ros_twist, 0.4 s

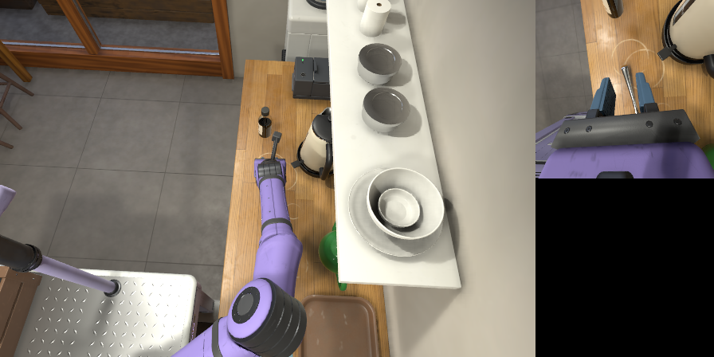R 555 637 171, -3 63 -77, 100 5 0, 34. Camera 556 121 1116, 0 44 -90, 100 5 2

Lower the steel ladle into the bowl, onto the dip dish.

twist: {linear: {x: -0.013, y: 0.036, z: -0.110}, angular: {x: 0.02, y: -0.01, z: 0.26}}
gripper: {position: 0.031}
